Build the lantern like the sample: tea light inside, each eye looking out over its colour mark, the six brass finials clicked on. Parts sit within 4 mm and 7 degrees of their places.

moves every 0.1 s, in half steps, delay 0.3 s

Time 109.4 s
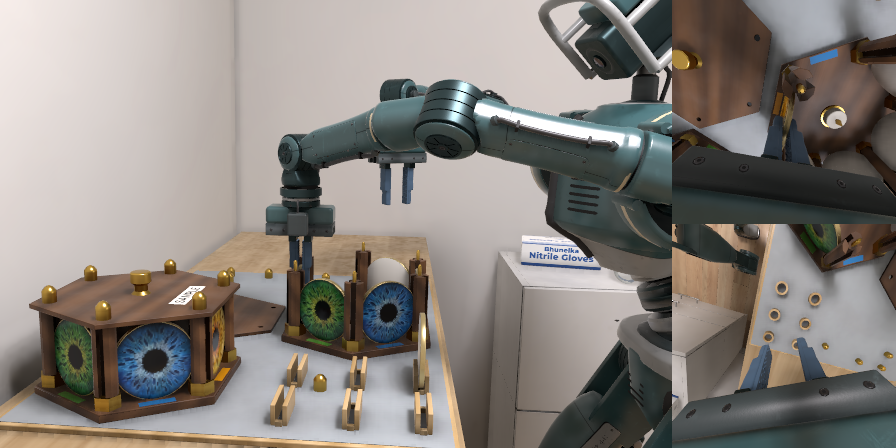C510 R530547582500600499409500458036e585502633 L485572519501600500599499490012e537504467

L500492500
L500476500
L500456500
L501440498
L511440486500500500509
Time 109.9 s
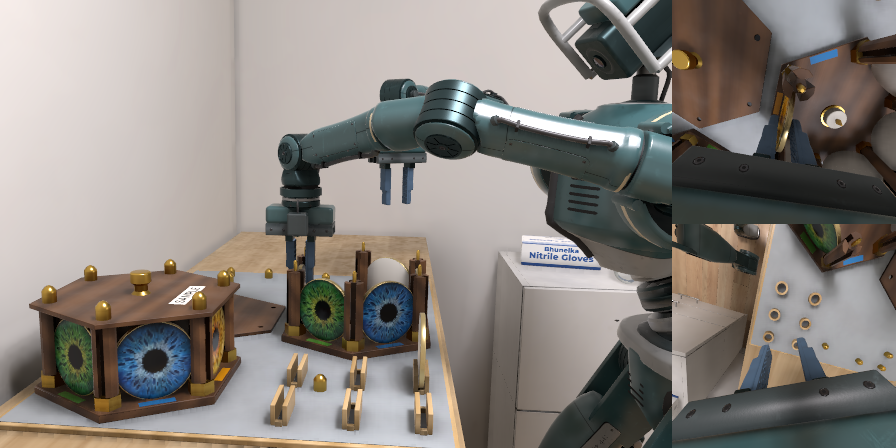C510 R530547582500600499409500458036e585502633 L485572519501600500599499490017e537504467

L527452462
L545472439
L555488427
L561498419
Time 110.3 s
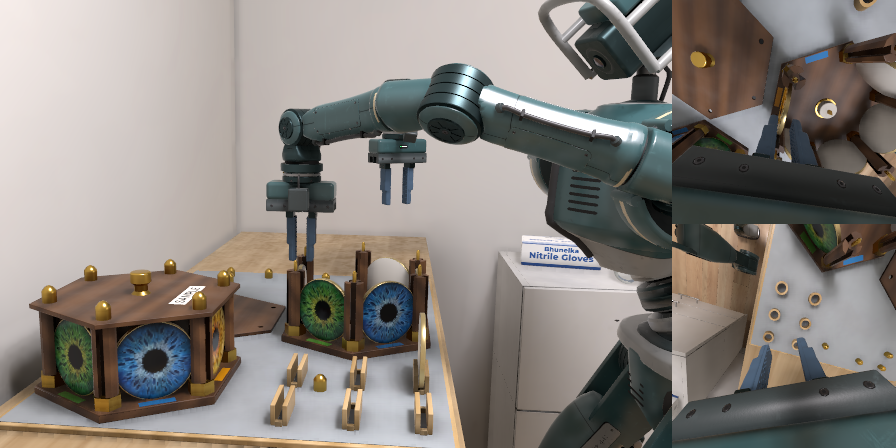C510 R530547582500600499409500458036e585502633 L486561518500600500599500490023e538498465

L565500416
L565500416
L564502418
L562502417
